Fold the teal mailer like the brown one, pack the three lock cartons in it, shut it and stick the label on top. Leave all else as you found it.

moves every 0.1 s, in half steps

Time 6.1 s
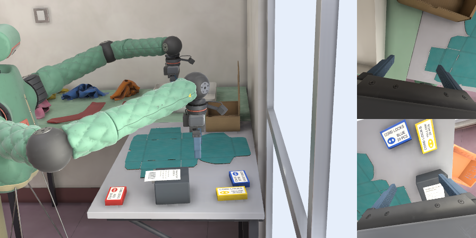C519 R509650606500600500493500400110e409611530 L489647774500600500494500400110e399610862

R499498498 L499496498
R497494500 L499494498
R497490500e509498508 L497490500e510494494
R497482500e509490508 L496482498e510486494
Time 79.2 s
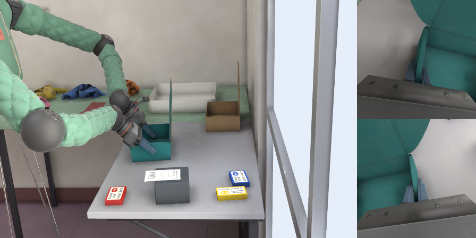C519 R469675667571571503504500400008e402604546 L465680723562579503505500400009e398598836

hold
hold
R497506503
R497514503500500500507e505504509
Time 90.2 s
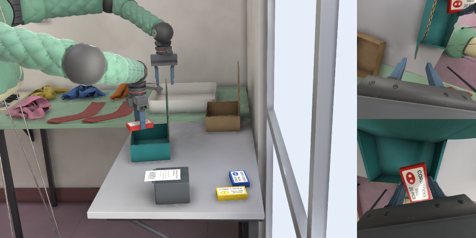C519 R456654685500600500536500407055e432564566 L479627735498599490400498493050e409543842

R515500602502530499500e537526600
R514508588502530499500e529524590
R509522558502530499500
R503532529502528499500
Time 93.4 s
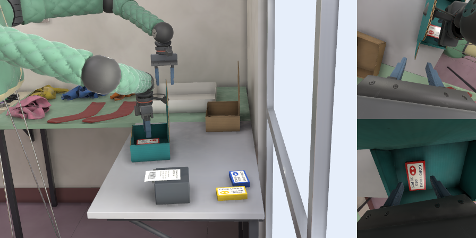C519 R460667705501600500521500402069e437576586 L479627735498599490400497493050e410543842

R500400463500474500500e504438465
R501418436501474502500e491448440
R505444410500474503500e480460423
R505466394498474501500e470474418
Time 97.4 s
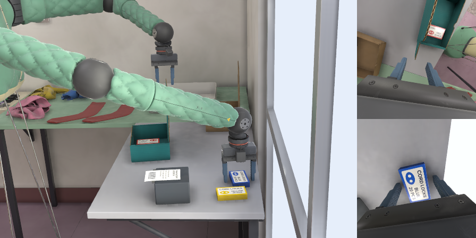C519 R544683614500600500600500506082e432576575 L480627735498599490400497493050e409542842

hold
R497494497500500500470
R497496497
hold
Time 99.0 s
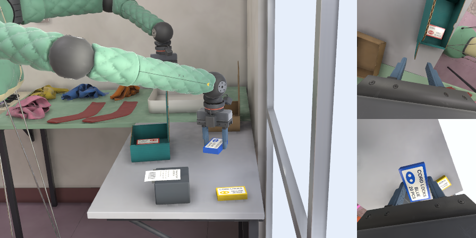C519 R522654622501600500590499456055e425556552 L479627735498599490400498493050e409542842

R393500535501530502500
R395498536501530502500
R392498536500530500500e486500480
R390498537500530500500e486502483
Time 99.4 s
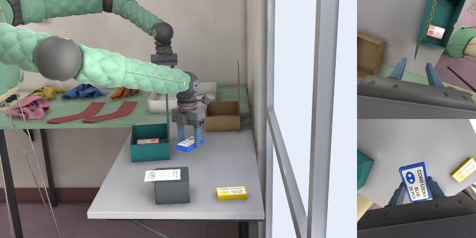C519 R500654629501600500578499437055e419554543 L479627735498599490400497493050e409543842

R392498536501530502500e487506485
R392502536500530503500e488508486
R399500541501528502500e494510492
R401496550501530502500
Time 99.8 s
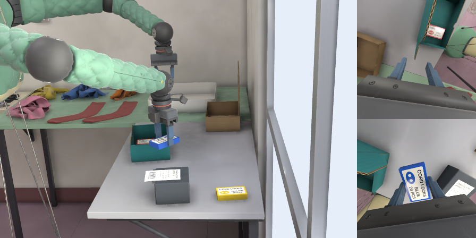C519 R478654638501600500562499422055e414554537 L479626735498599490400498493050e409543842

R409498563501530502500
R427498577501530502500
R444496592500530500500e542522559
R463496599498528501500e551520572
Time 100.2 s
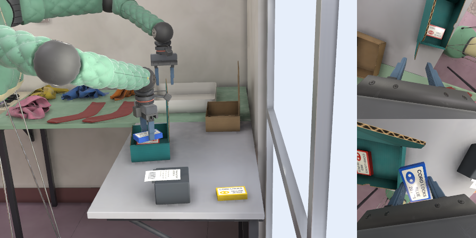C519 R465654652501600500546500411055e418557542 L479626735498599490400498493050e409543842

R477496609501530502500e554524583
R485500607501530502500e551528585
R490502600500530500500e547528586
R491506589500530500500e539530580
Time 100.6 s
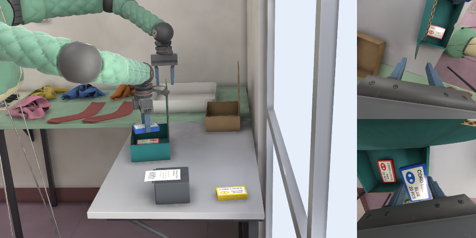C519 R461654678500600500522500402055e428561559 L480627735498599490400497493050e410542842

R493520560502530499500e525534560
R495532528502526499500
R496522508502516499500
hold
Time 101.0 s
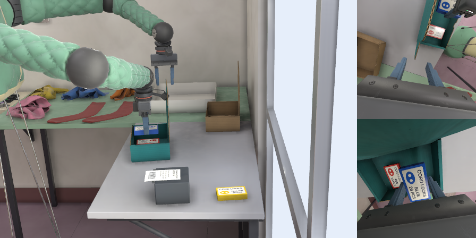C519 R461660684500600500506500400055e431567567 L479627735498599490400498493050e410542842

hold
R497496500500500500500
R497500500
R499520498
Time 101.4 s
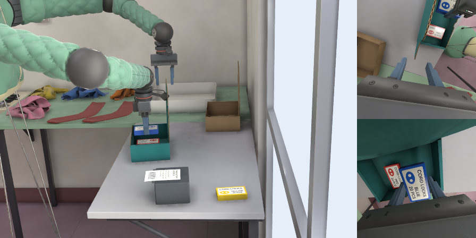C519 R461660685500600500506500400055e432567567 L479627735498599490400498493050e409542842

R499544498
R499562498
R497568497e498540520
R497564497e500536521
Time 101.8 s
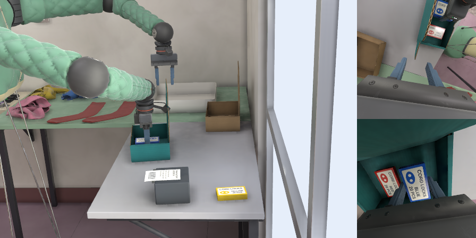C519 R461672684500600500506500400055e431574569 L479627735498599490400497493050e410542842

R497556500e498536520
R497540500e499530517
R499520498500500500514
R497508497
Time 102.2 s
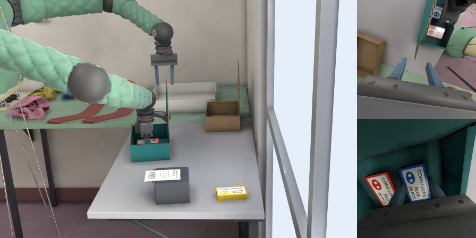C519 R461682684500600500506500400055e430579571 L479627735498599490400498493050e410542842

R497502497
hold
hold
hold
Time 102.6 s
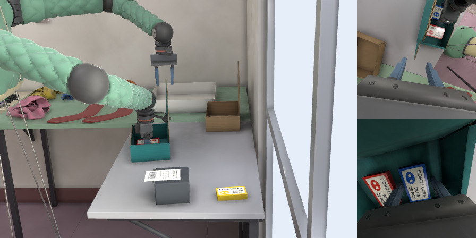C519 R461682684500600500506500400069e430579571 L479627735498599490400498493050e410542842

R499492498
R499466498
R499434498
R497408497e508458491
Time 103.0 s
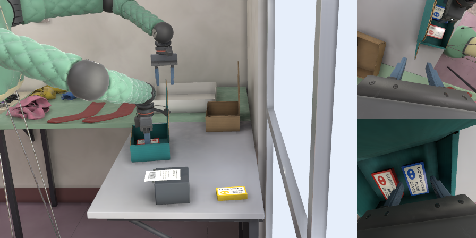C519 R461673684500600500506500400069e430576570 L479627735498599490400497493050e410542842

R498398491e506448482
R507402471e498448470
R516416445500502500500e487452453
R521444422e476466444
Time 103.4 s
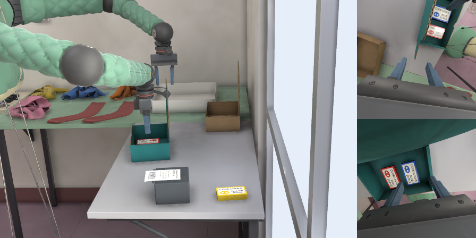C519 R463654676500600500505500400069e429564562 L479627735498599490400498493050e410542842

R525464406500500500513e467478436
R529480397e462484433
R533490396e463488440
R537494401e466492450
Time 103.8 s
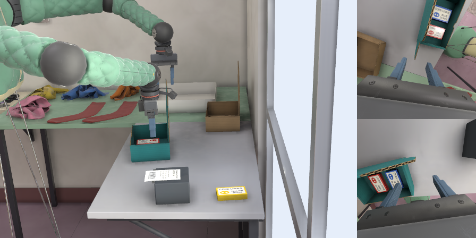C519 R470651655500600500506500400082e421559546 L479627735498599490400498493050e409543842

R544494406e468492456
R552494409e474494467
R559496411500502500500e482498479
R565496416e490500488
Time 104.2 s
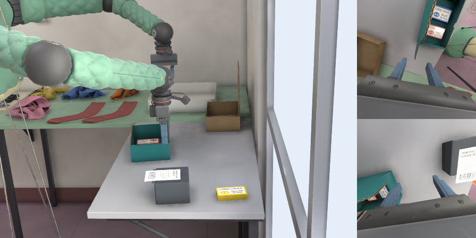C519 R482650635500600500505500400082e413556537 L479626735498599490400498493050e409542842

R570494425e499500498
R577494427e504504505
R578494429e510504512
R578496429
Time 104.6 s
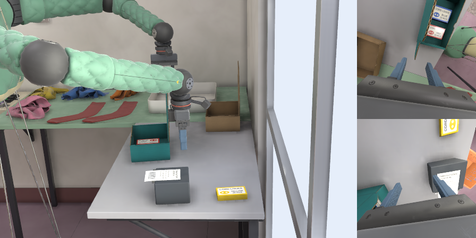C519 R499650620499600500505500400082e412555535 L479627735498599490400498493050e409543842

R575496431
R578496429
R577494430e526506531
R577496430
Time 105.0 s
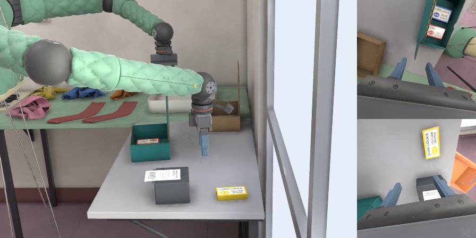C519 R516650604499600500505500400082e414556537 L479627735498599490400498493050e409543842

R578498431
R574510435499502498500
R568526438
R549550456e532542557
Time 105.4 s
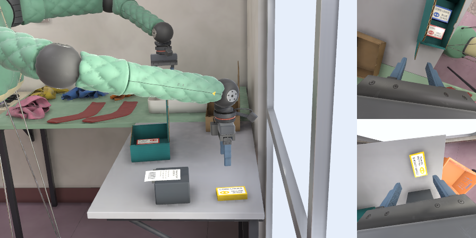C519 R532654590500600500504500400082e418559543 L479627735498599490400498493050e409543842

R525568477e531546555
R506570492
R499552498
R497530503
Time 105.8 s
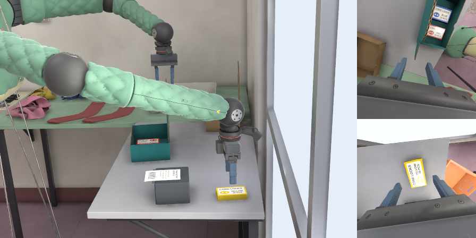C519 R534668588500600500504500400082e421566548 L479627735498599490400498493050e409542842

hold
hold
hold
hold
hold
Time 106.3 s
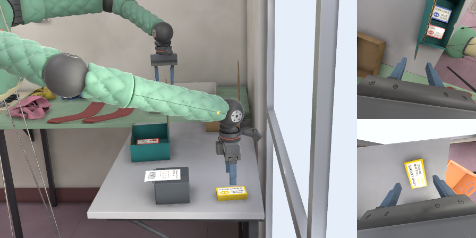C519 R534668589500600500504500400082e421567549 L479626735498599490400498493050e409542842

R499534498
R499570498
R497574500e520552554
R498552501
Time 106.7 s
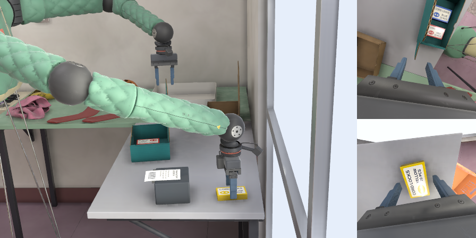C519 R534681589500600500504500400082e422573553 L480627735498599490400497493050e409542842

R499524498
hold
hold
R496494501500500500470
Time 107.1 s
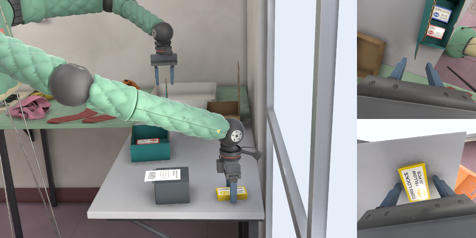C519 R534683588500600500504500400082e422575554 L479626735498599490400498493050e409542842

hold
hold
hold
R497494500
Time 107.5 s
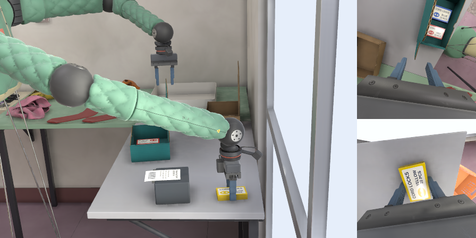C519 R534683589500600500504500400055e422575554 L479627735498599490400498493050e409542842

R497476500
R498452501
R497426500
R496408501e506462495
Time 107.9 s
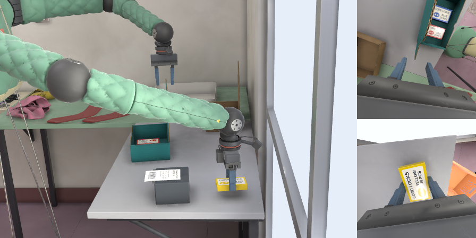C519 R534672588500600500504500400055e421571551 L479627735498599490400498493050e409542842

R480400514e500454484
R460404531e495458478
R438430547e488474476
R421458561500498500500e488482479
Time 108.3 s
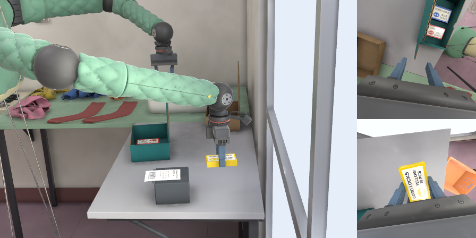C519 R525655596501600500504500400055e417560542 L479626735498599490400498493050e409542842

R410482570
R409492572
R410496570
R409498572e500502500
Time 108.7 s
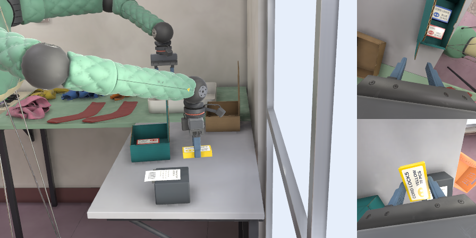C519 R506654611501600500505500400055e412557535 L479626735498599490400498493050e409542842

R409498572
R409498572
R409498572
R407498573e509508511
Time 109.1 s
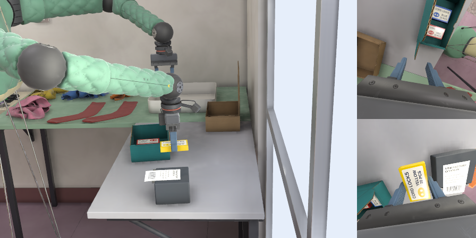C519 R487654627501600500505500400055e410557533 L479626735498599490400498493050e409542842

R412498572e513506515
R412496572e514510517
R415498577e520518527
R422498581e528518536
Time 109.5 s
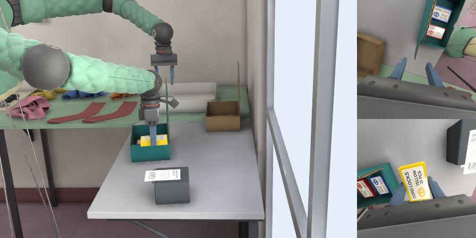C519 R469654643501600500505500400055e412558536 L479626735498599490400498493050e409543842

R434496592e540514550
R446498600501498502500
R467496604
R482496609
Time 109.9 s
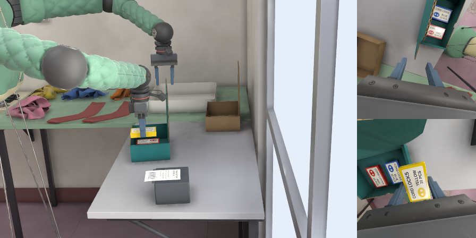C519 R460654662500600500506500400055e421561547 L479627735498599490400498493050e410543842

R493498610e558518600
R501498609e555514603
R502500605e548518601
R501508591
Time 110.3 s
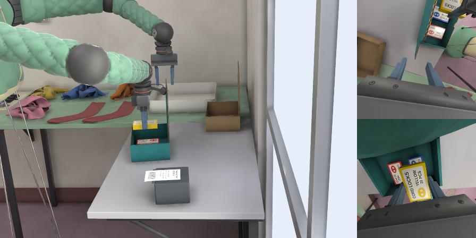C519 R460655688500600500506500400055e432564567 L479627735498599490400497493050e410542842

R499520561
R499530530
R498522510
hold
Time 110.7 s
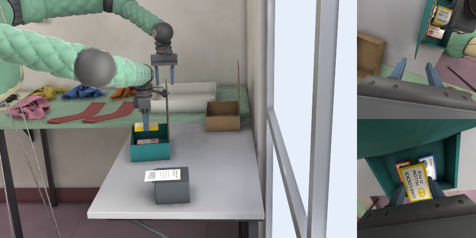C519 R460660695500600500506500400055e435569576 L479627735498599490400498493050e410542842

hold
hold
R499528498
R499558496e499532517
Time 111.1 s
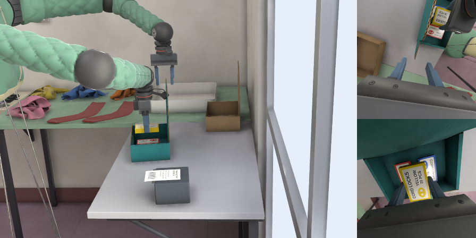C519 R460664695500600500506500400055e435570576 L479626735498599490400498493050e410542842

R497574497
R499566498
R496548498
R497526497499500498514
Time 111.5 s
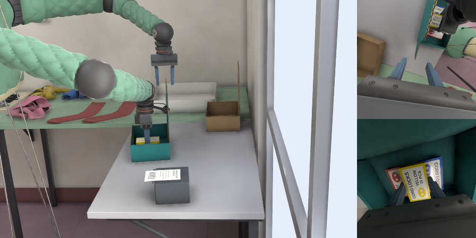C519 R460677695500600500506500400055e434578579 L479627735498599490400497493050e410542842

hold
hold
R499498498
hold
